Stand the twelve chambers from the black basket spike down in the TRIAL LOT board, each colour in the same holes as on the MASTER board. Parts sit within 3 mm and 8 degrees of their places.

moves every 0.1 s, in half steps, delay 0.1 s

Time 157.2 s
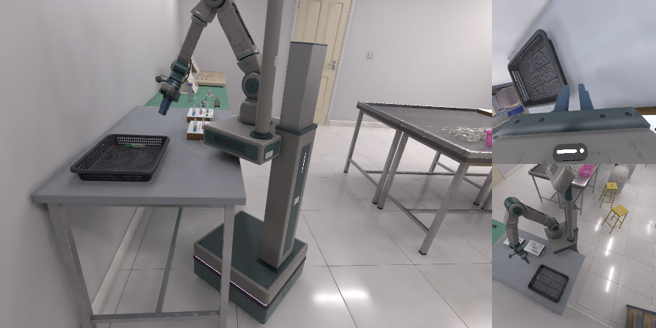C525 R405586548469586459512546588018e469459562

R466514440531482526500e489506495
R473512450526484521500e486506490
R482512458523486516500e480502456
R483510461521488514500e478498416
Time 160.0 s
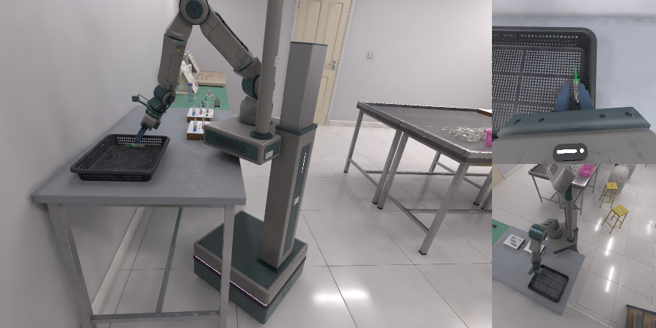C525 R390608519449585488477500597018e452477508

R500518500
R501510496
R501504494
R502504490e504506483
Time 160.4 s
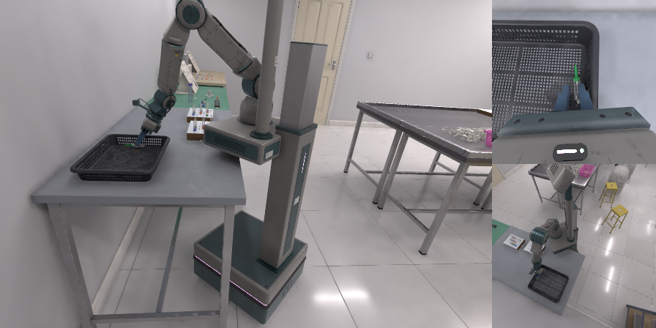C525 R390610519448585488477500597018e451479506

R502506490e506508477
R503506488
R504506491
R502506490
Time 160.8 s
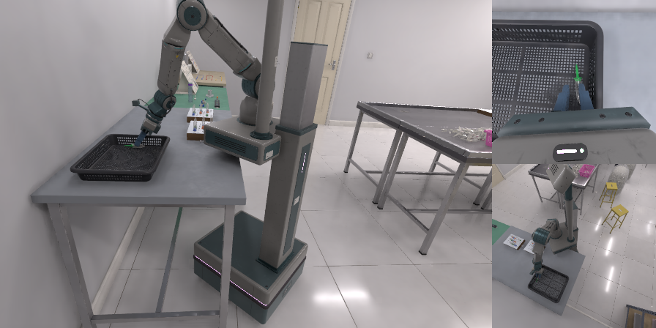C525 R390610517448585488477499597018e452480502

R502504492
R501496496
R502484500
R502466507
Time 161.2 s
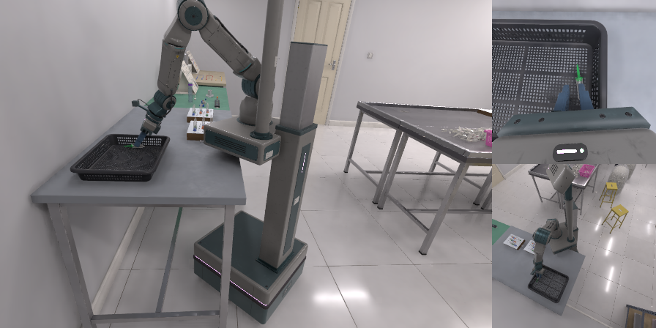C525 R391609515448585488477499597018e454479503

R505456514
R504462516
R503474511
R500488506
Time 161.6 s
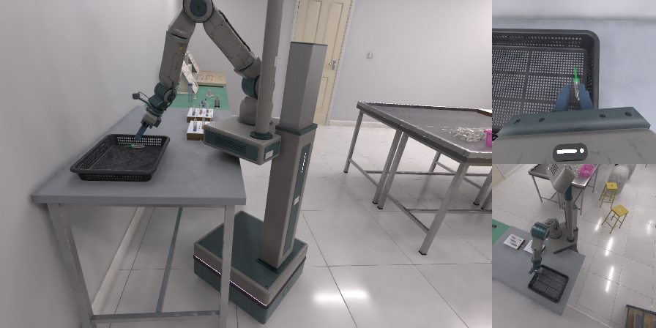C525 R391601518448585488477500597018e458472508

R500496502
hold
hold
hold
R499510504500496500500
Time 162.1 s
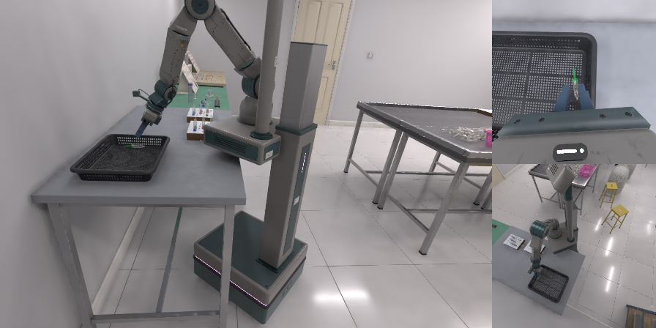C525 R391600518449585488477500597018e458471508

R499520506500492500500
R497532503500492500500
R498536500e472530489
R500532500
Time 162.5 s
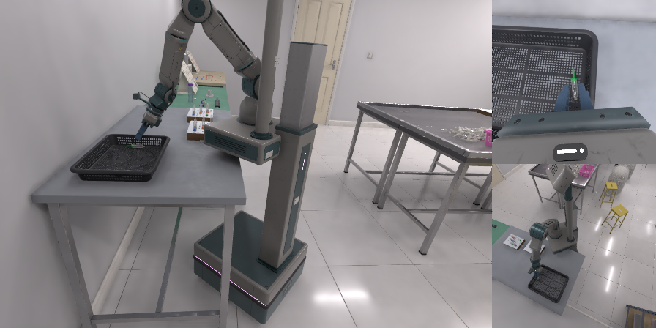C525 R391605519449585486472500596018e453476507

R500524502
R502518500
R500516500
R500516500
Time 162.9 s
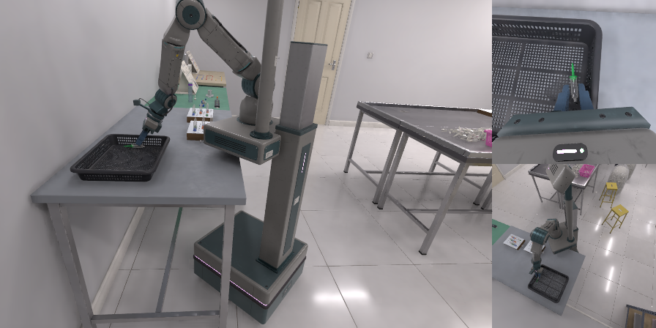C525 R391610519449585486472500596018e450480505

R500514500
hold
hold
R500500500
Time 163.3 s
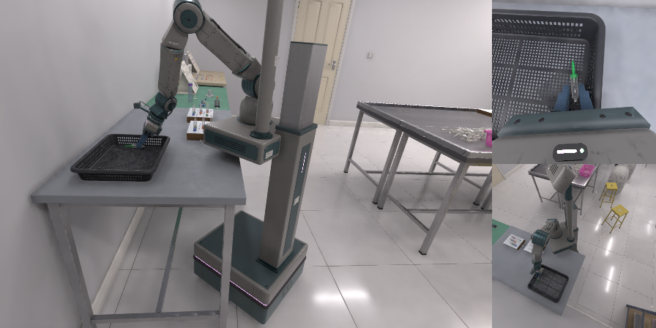C525 R391613519449585486472500596018e449482504

R500500500500500500492
hold
hold
hold
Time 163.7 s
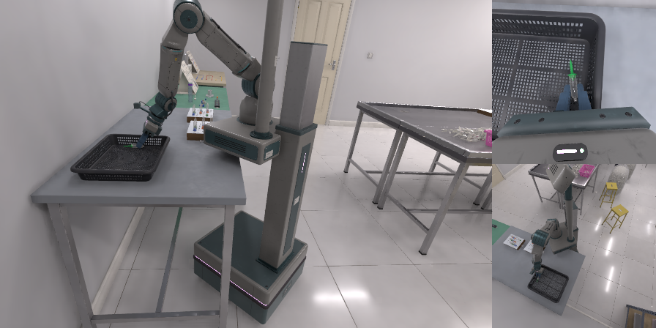C525 R391613519449585486472500596013e449482504

R500500500500500500497
R500500500500500500497
R500500500500500500505
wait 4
R502484500
R502462500
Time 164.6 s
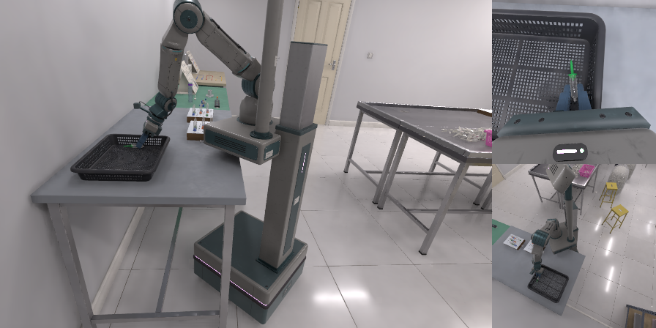C525 R391612519449585486472500596013e450481504

R502434500
R500418500e551428552
R500428500
R500450502
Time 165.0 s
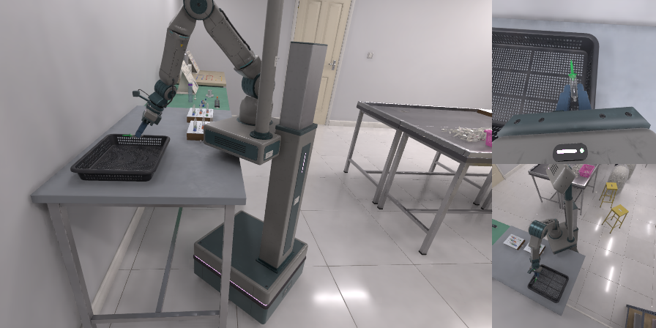C525 R391597519449585486472500596013e459468513

R500476500
R500492500
hold
hold
R507494512498502500500
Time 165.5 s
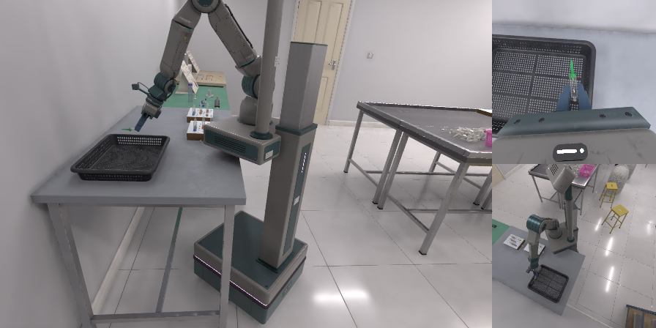C525 R391594519449585486472500596013e461466515

R517486529494504499500
R530476547484510492500
R537472559475514485500
R536472561468518480500
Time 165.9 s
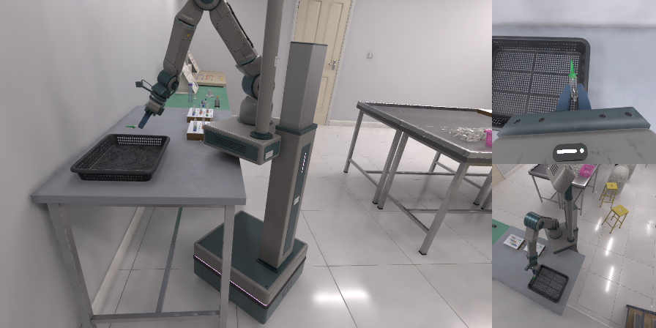C525 R395590525452586482478508597013e464461528

R534476554467520477500
R533480548469520476500
R536480546469520476500
R539478551468522471500
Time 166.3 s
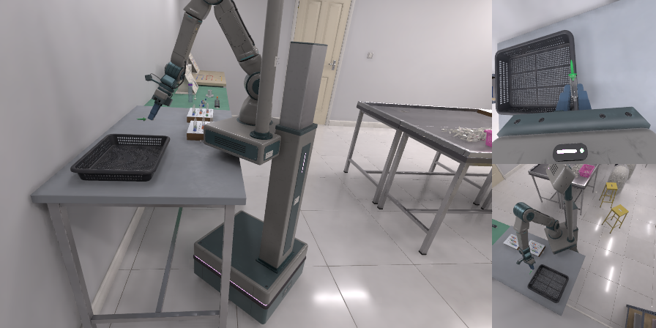C525 R403585536462587468495533594013e467457542

R544478556465524467500
R547480559464526462500
R550478562465528458500
R552478563468528457500
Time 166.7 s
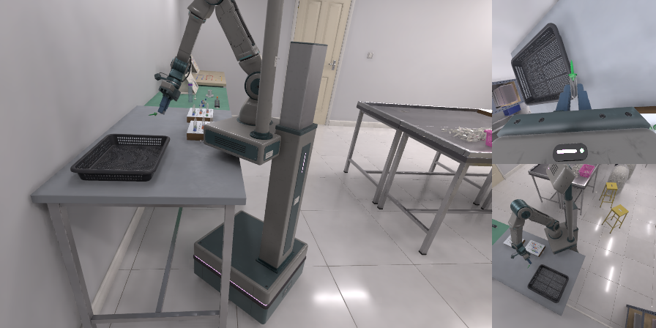C525 R412580548475584452523553581013e467458549

R552480563470526455500
R552482563470524453500
R555484561473524450500
R557486560476524449500e463532532
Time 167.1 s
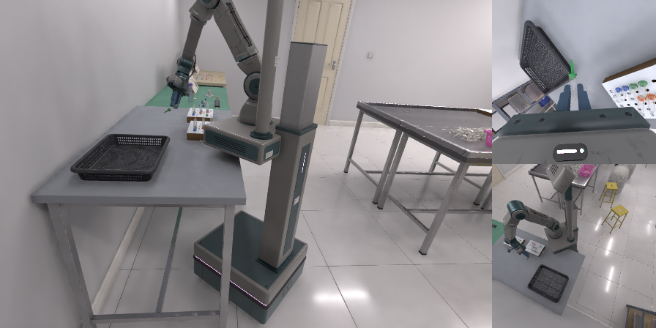C525 R423576561491577437556556561013e463462557

R558488558478522449500
R556490557480520448500
R560492558481518446500
R562494557483516444500
